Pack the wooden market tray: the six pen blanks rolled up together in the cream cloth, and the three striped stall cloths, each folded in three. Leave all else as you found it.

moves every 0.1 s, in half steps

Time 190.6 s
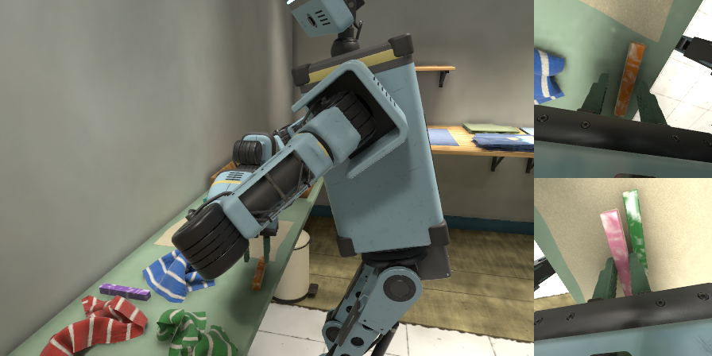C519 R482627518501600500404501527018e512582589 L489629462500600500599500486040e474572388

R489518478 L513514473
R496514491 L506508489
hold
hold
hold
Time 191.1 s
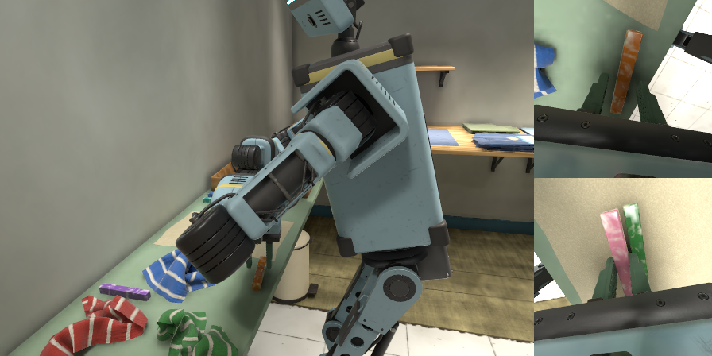C519 R482629516500600499404500528018e512583587 L490630460500600500599500486040e477572384

R500506500 L500508500
R500512502 L500514500
R498516500 L502518500
R498514500 L500516500
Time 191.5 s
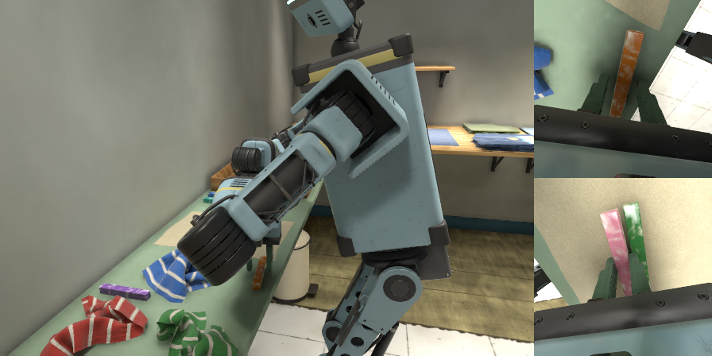C519 R481632517500600499404500528018e512584587 L490633460500600499599500486040e477573384

R500508500 L500510500
hold
hold
hold
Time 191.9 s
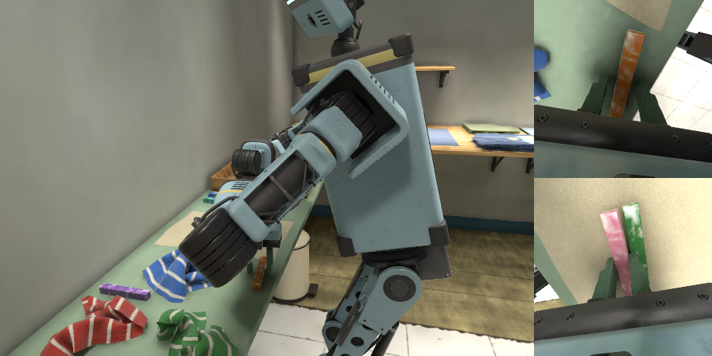C519 R481633517500600499404500528018e513585587 L490634460500600500599500486040e478573384

R500500500500500498512 L500500500500498500460
hold
hold
hold
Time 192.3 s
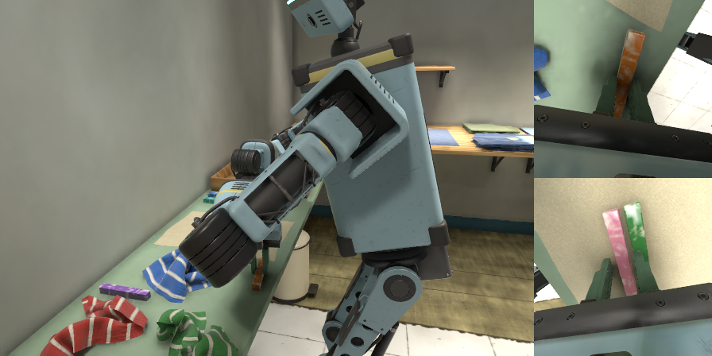C519 R481633517501600499404501528030e513585587 L490634460500600500599500486018e478573384

hold
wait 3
R500482502500500502540 L498490500
R497466507500502502540 L497478503
R491468526500514500540 L493472514500502500500
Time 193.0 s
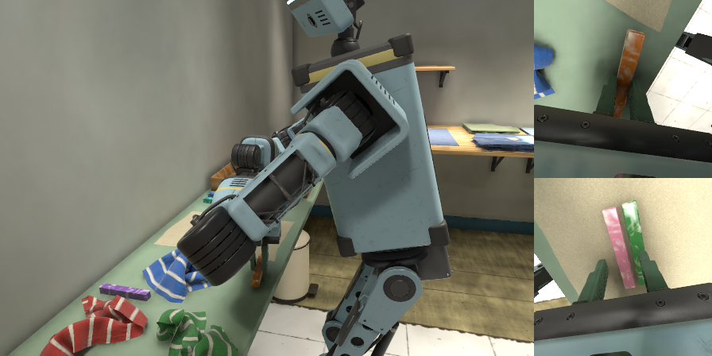C519 R481628518499600499405500530051e512583587 L489631460500600500599500486018e477573384

R486478548502526498540 L489474525500504500500
R480486559500532498540 L483480534500504500500
R479492564500534500500 L480484539500506500500
R481496563500534500500 L480486541500506500500
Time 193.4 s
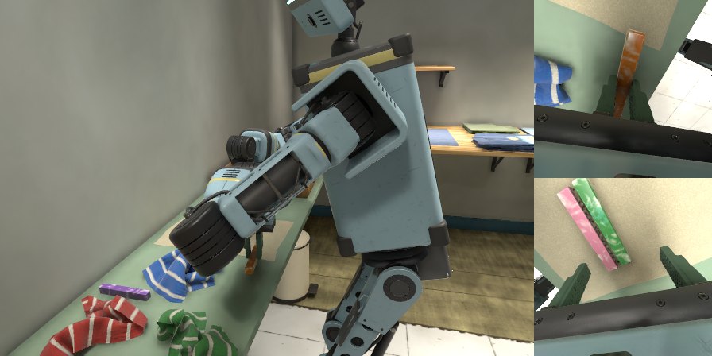C519 R477625531500600500415500552098e516582595 L486627468500600500598500482018e472573391

R479494564500536500500 L479486543500504500500
R479494564500536500500 L479488543500504500500
R479496564500534500500 L480490541500506500500
R479496564500534500500 L482492543
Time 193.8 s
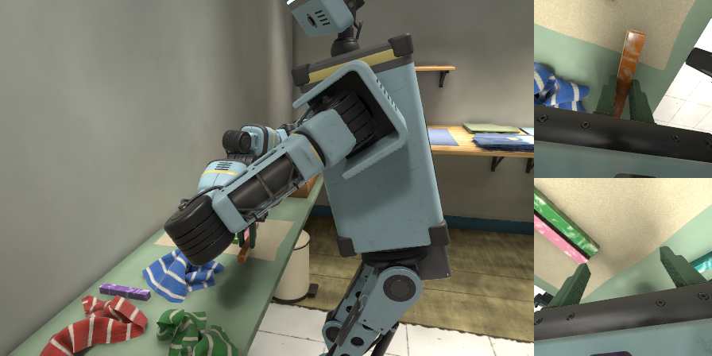C519 R472624545500600499432500573098e521580603 L481624478500600499598499479018e468574401

R479494566500534500500 L485494544500504500500
R481494563500534500500 L485496546
R478496560500534500500 L486498548502502502500e483498546
R477500554500536500500e510488518 L488500548500502502500
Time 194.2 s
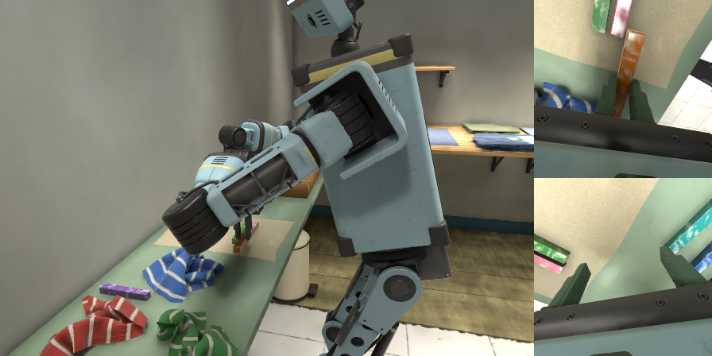C519 R468623559500600499454501589098e525578608 L478623488500600500597500477018e464574411

R476502550500536500500 L487500546500504500500
R474502549500534500500 L487500546
R475504546500534500500 L485500546
R475504544500534500500 L485500546500502500500
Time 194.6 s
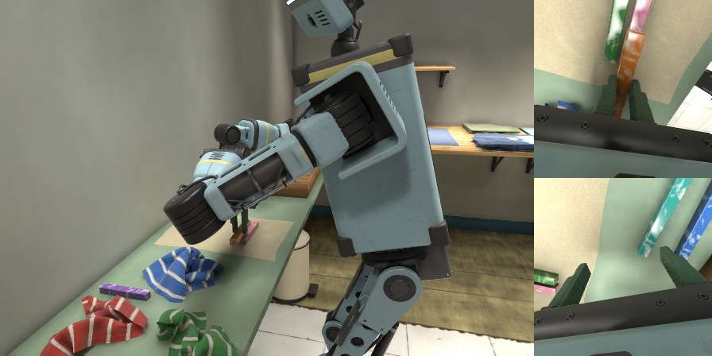C519 R462624570500600499479501598098e527577611 L475624498501600499597499475018e462575422

R475504544500534500500 L488500548500504500500
R473504547500534500500 L488500548
R473504547500534500500 L488500548502502502500
R475504544500534500500 L487500546502502502500
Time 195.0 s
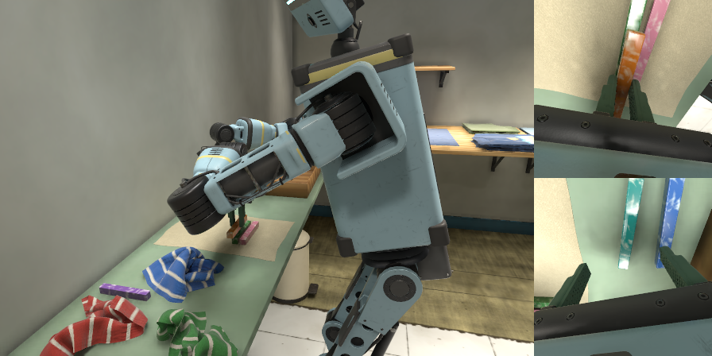C519 R456625580500600499506501600098e527576611 L472624509500600500596500473018e461575432

R475504544500536500500 L487500546500502500500
R476510542500534500500 L489506543500502500500
R479518537500528500500 L494514538
R487526523502516500500 L499518525
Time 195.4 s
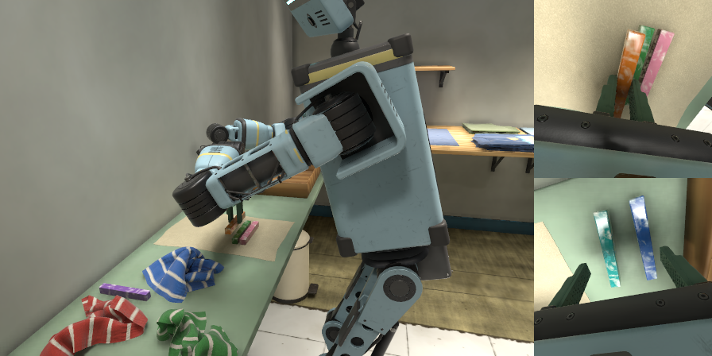C519 R452627589500600499529501596098e526576610 L470626518501600500596499472018e462575441

R494528509502506502500 L501516514
R498518500 L501510506
hold
R500500500
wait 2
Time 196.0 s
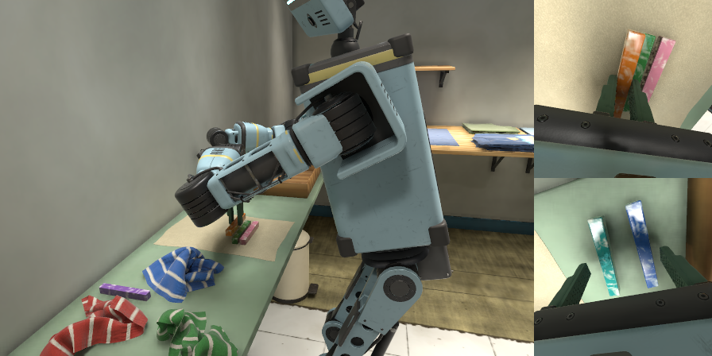C519 R451631589499600500530500595098e526577609 L470628519500600500596500472018e462576442

R500504502 L500502500
R503508503 L498504500
R503514503 L498506500
R500518502 L498508502
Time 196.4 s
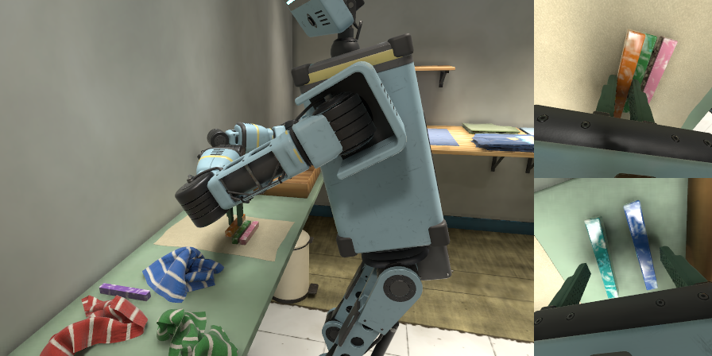C519 R452632590499600500530500595098e526578609 L470628519500600500596500472018e463576442

R500520500 L498510502
R500518498 L498510500
R500514498 L500508500
R500510500 L500504500
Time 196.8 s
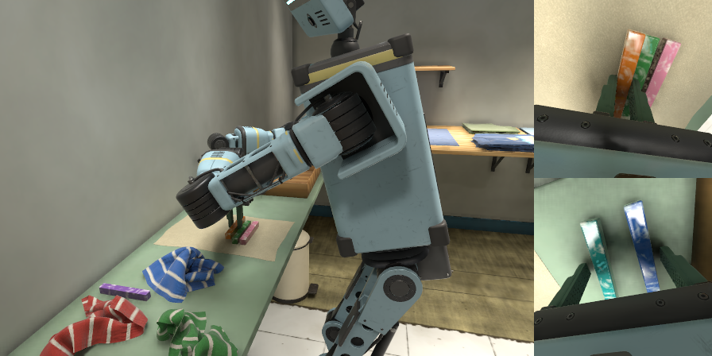C519 R452636589499600500530500596098e526579608 L470631519500600500596500472018e463577443

L500502500
R500502500 L500500500500502500500
hold
hold
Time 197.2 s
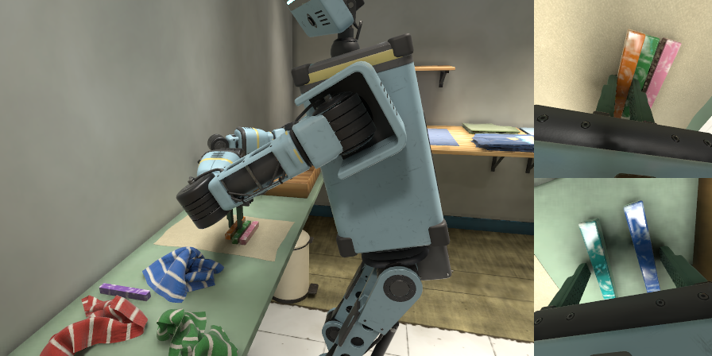C519 R452637589499600500530500596098e526579608 L470631519500600500596500471018e463577443

R500500500500500500460 L500500500500500500510
R500500500500500500460 L500500500500500500509
R500500500500500500460
R500500500500500500473
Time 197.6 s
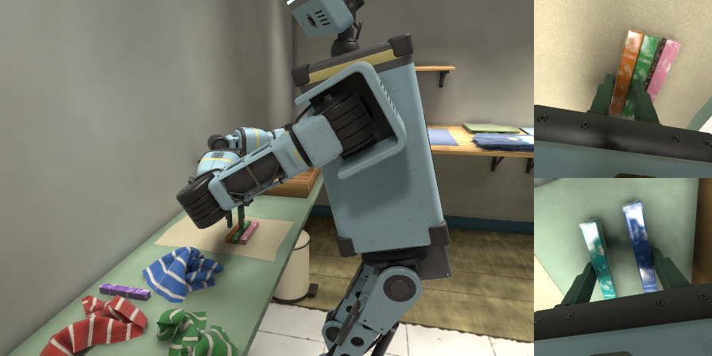C519 R452637589499600500530500596068e526579608 L470631519500600500596500471027e463577443

hold
hold
hold
hold
R500500500500500500460
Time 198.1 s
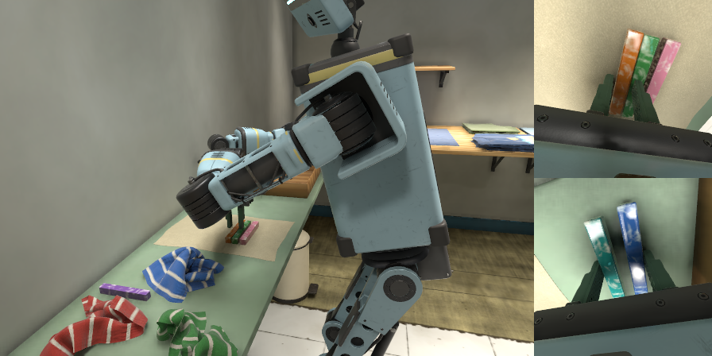C519 R452637589499600500530500596048e526579608 L470631519500600500596500471027e463577443

R500500502500500500460
R500500502500500500460
R500500500
hold
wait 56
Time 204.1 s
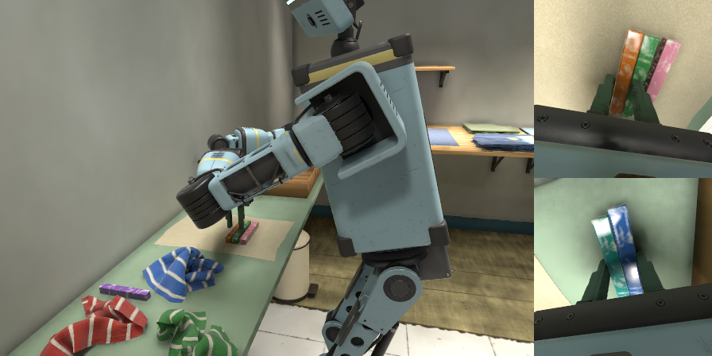C519 R452637589499600500530500596037e526579608 L470631519500600500596500471027e463577443

R502480500 L500480500500500500507
R502458500 L498458498500498500500
R505444495500496500500 L491444488500494500500
R515446485500490498500 L486444472500488500500
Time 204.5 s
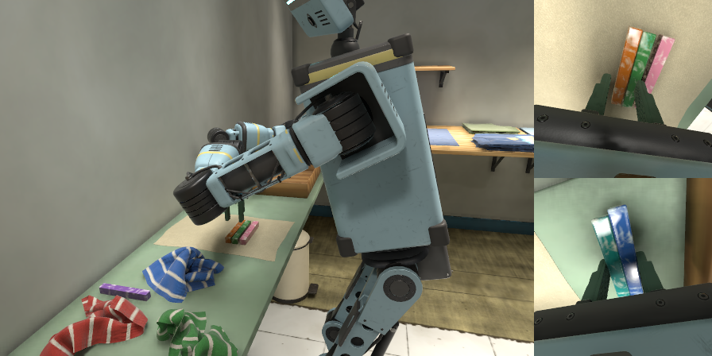C519 R452630589499600500528500596037e527577610 L469623518500600500596500473034e461574442

R525460472500480500500e508486517 L474452452500480500500
R532478460500470500500 L462464438500472500500
R539490455500466498500 L459470433500468500500
R539490455500466500500 L457472431498468498500e494478434
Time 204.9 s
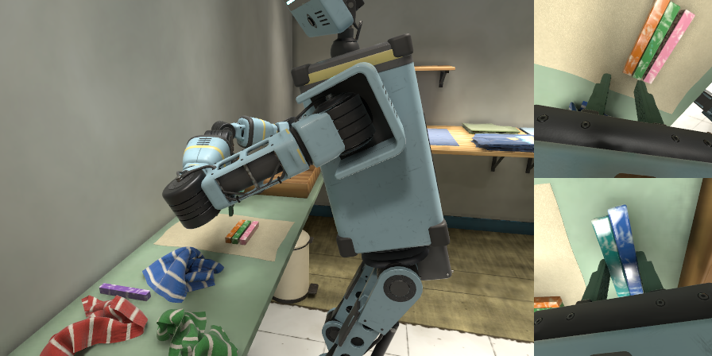C519 R459623581500600500509500600037e529576613 L462614506500600501600500493034e459571429

R539490455500466500500 L456472430498468498500
R538490455500466500500 L457472431500468500500
R534496456500466498500 L456484438500468500500
R525498456500468498500 L455492444500466500500
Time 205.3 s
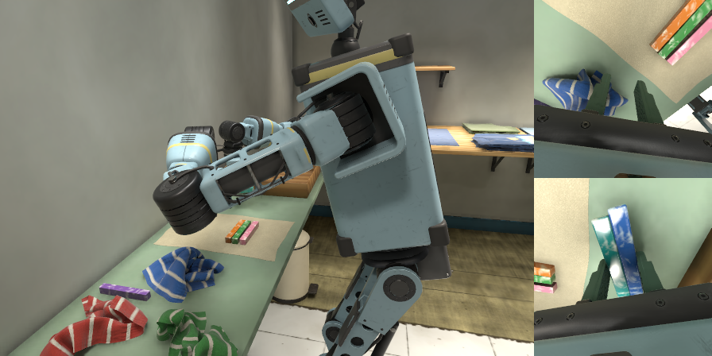C519 R467622571499600500482500598037e531576613 L452608491500600500598500517034e459566415

R519498457500468500500 L456496448500466500500
R518498457500466500500 L457500450498466500500
R517500455500466500500 L455500450498466500500
R516500458500466500500 L454500448500466500500
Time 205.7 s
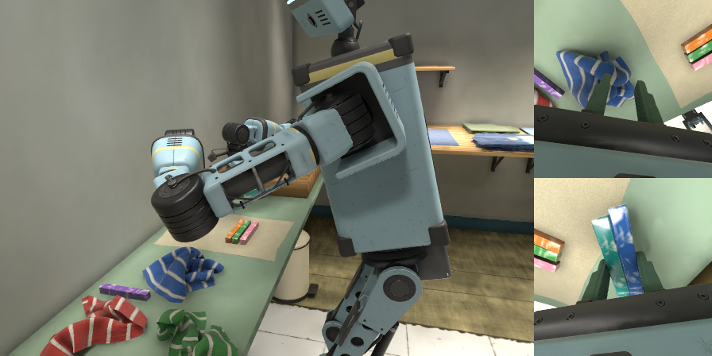C519 R471622561500600500458500591037e529577611 L442608479500600500590500543034e461565406

R516500458500466500500 L454500448500466500500
R518498457500466500500 L455502450500464500500
R518498457500466500500 L455500450500464500500
R516498458500468500500 L454500448500466500500
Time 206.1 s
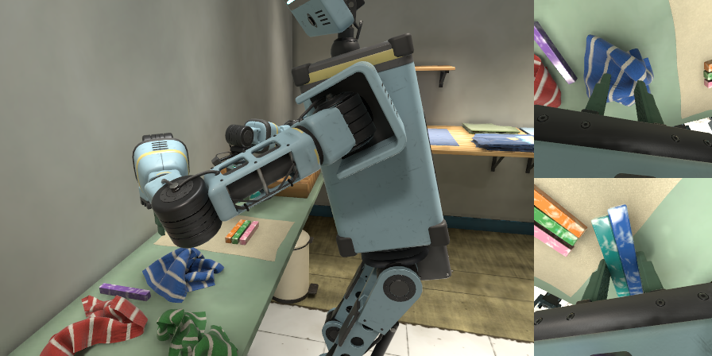C519 R475621552500600500436500577037e526578608 L432608468501600500576499566034e464564399

R517500455500468500500 L454500448500466500500
R518500457500466500500 L455500450498466500500
R518500457500466500500 L455500450498466502500
R518500457500466500500 L455500450500466502500e504486481
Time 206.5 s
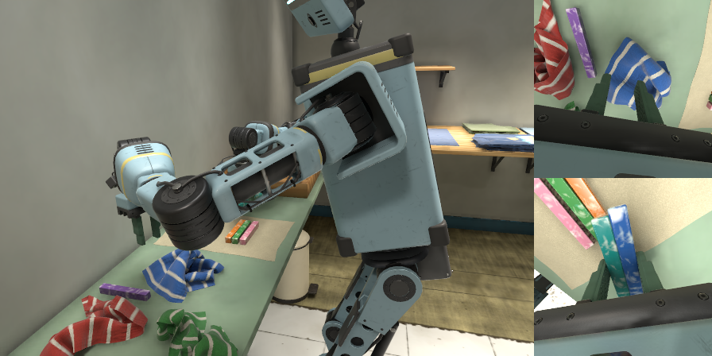C519 R478621542500600500418500557037e522579605 L422608457501600500556500583034e465562394

R518500457500466500500 L456502448500466500500
R515500454500468500500 L457506450500466500500
R504502444500474500500e464494467 L460526457500472500500
R496508433500480500500e452482459 L468550466500482500500
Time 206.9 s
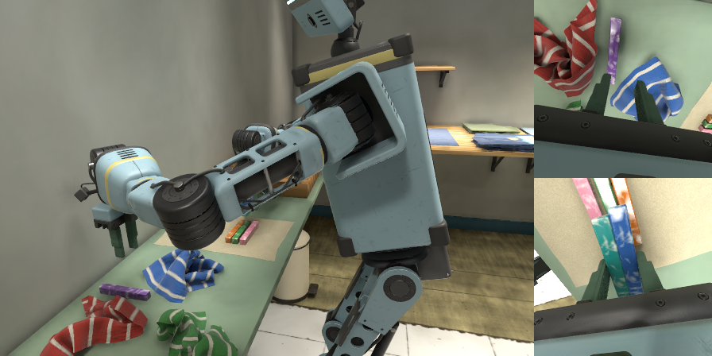C519 R481622531500600500407500536037e516579599 L412611446501600501534499594034e466561391

R489514429500486500500e455488450 L479570478500490502500
R487518431500488500500 L487576488500494502500
R492524455 L497564495
R496524480 L500544500
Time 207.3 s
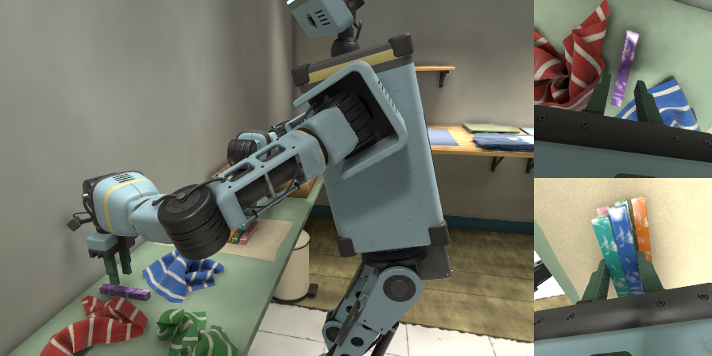C519 R479626518500600500404500528037e509579588 L409626442501600501528499596034e468566393

R499516496498500500500 L500522502
hold
R500500500
hold
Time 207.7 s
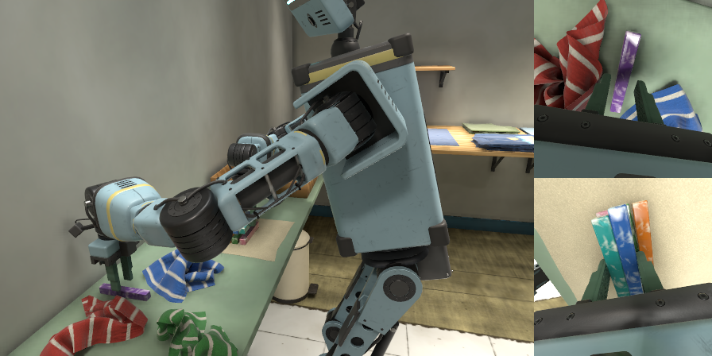C519 R479628517500600500404500528037e509580588 L409629443500600501528499596034e468567393

hold
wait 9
R500502500 L500504500
R500504500 L500508500
R500506500 L500512500
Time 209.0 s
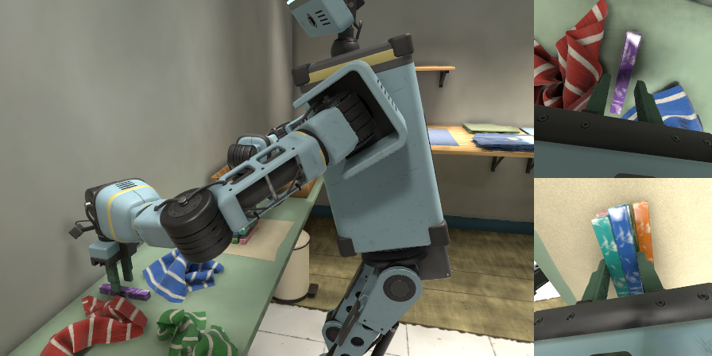C519 R479629517500600500404500528037e509580588 L409630443500600501528499596034e468568393

R500506500 L500514500
R500508500 L502516500
R500508500 L502516500
R500506500 L500512500
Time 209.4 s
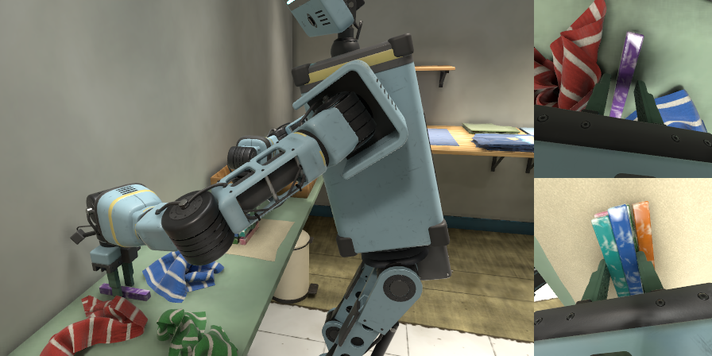C519 R479631517500600500404500528037e510581588 L409633443500600501528499596034e469569394

R500504500 L500508500
hold
hold
L500500500
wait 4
R500500500
R500502500
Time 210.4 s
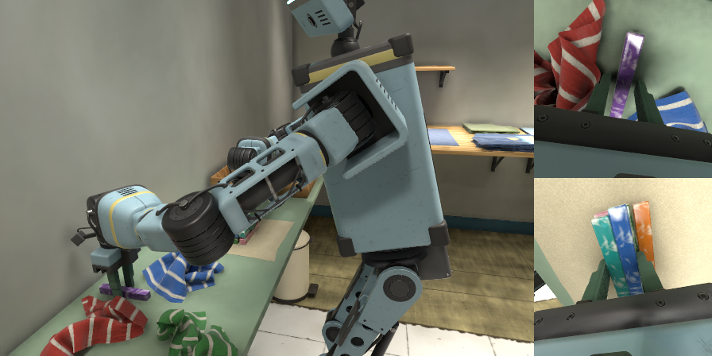C519 R479631517500600500404500528037e510581588 L409634443500600501528499596034e469569394

R500504500
R500504500
R500504500
R500504500
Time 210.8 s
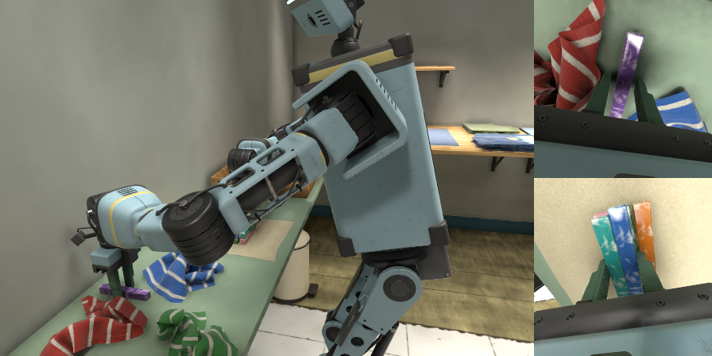C519 R479632517500600500404500528037e510581587 L409634443500600501528499596034e469569394

R500504500
R500500500
hold
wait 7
R500502500500500500513 L500500500500500500466
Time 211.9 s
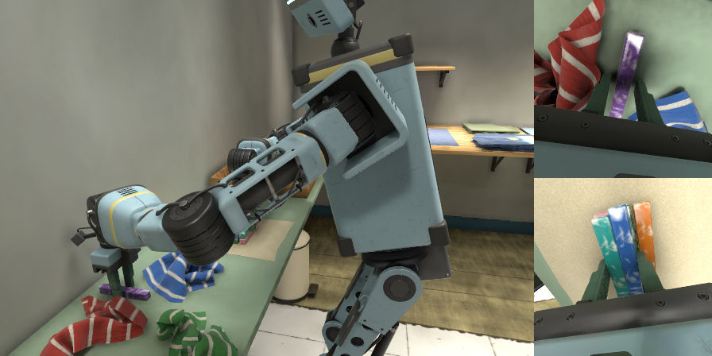C519 R479632517500600500404500528037e510581587 L409634443500600501528499596034e469569394

hold
hold
hold
hold
hold
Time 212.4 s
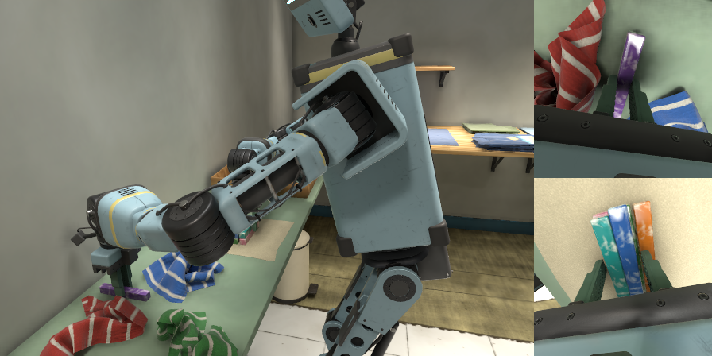C519 R479632517500600500404500528050e510581587 L409634443500600501528499596018e469569394

R500482500 L500478500
R500464500 L500454500
R505450503500504500500 L500430500
R510452508500508500500 L502420502
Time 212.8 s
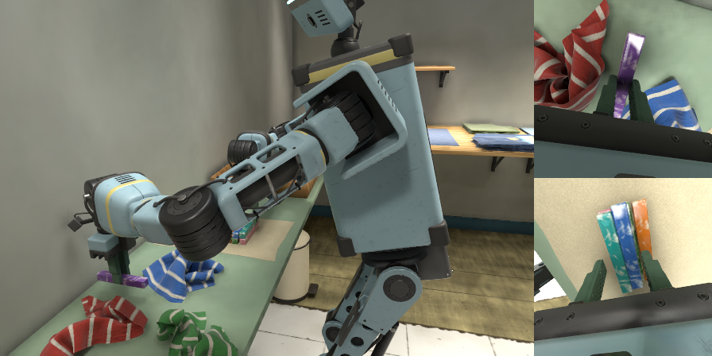C519 R479624518500600500405500530050e509579588 L409622443500600501528499596018e468566392

R518466519500516500500e499480525 L514422509500506500500
R529486531500524500500e508478537 L528432518500512500500
R532494536500528500500e519490539 L545446531500518498500
R532494536500530498500e526500533 L555458539500524498500
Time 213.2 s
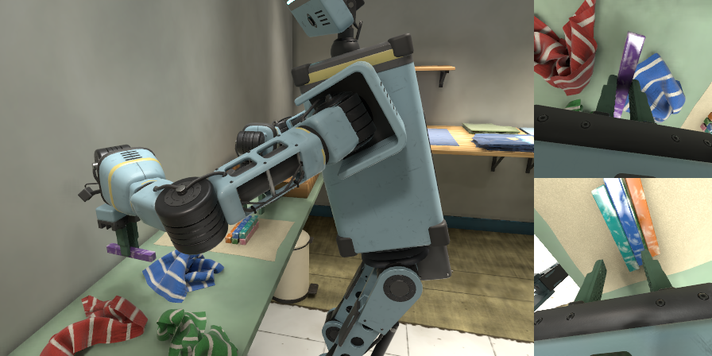C519 R485621524499600500412500547050e511576595 L417609448500600501539499592018e468562390

R534496534500530498500 L554478544500530498500
R532496534500530500500 L546490545500534500500
R532496534502530500500e526492535 L543498546500536500500
R532496534502530500500e520480539 L541500549500536500500
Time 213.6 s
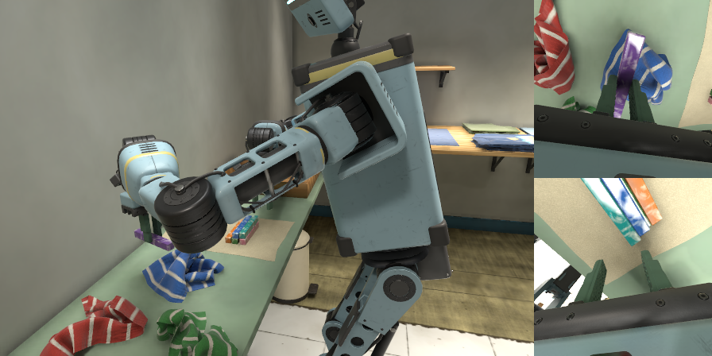C519 R492619532499600500425499566050e517576602 L427606458500600500561500579018e467562392

R527498529500530500500e521486532 L539500549500536498500
R523504522500530498500 L539502547500536498500
R520506516500528498500 L539498547500536500500
R519506512500528500500 L541500547502536500500
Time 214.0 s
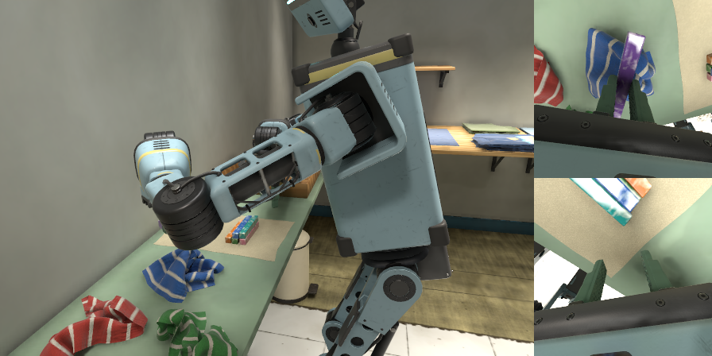C519 R498620536500600500442500581050e522575608 L436606469500600500581500559018e464564397

R517506513500530500500 L541500549502536500500
R519508512500530498500 L541500547500536500500
R517508513500530500500 L539498547500534500500e487500534
R517508511500530500500 L539500547500534498500e485500536
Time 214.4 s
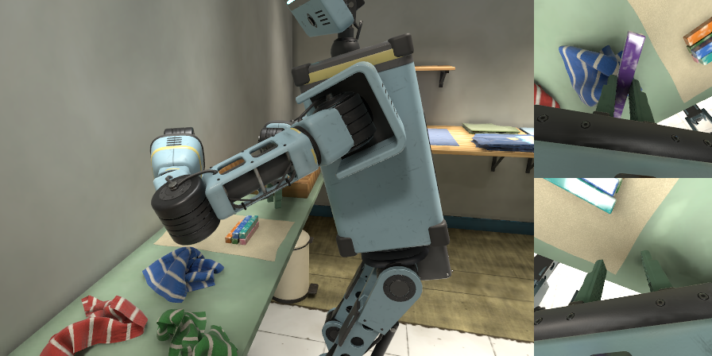C519 R502622539500600500462500593050e527577610 L445606479501600500594499535018e462565404

R517508511500528500500 L539500549500536500500e488504539
R517508511500528500500 L541502549500536500500e491506543
R517506513500530500500 L543508556500534500500e490508551
R519508512500530498500 L545520566500532500500
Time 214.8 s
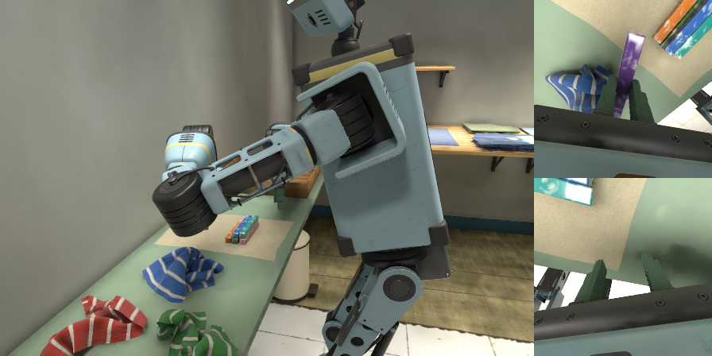C519 R506623541500600500484500599050e532579612 L454608491501600500600499509018e459566414

R517508513500530500500 L544524570500532500500
R517508511500530500500 L544522574502534500500
R517508511500528500500 L546522574502532500500
R517508513500528500500 L544526572500530500500
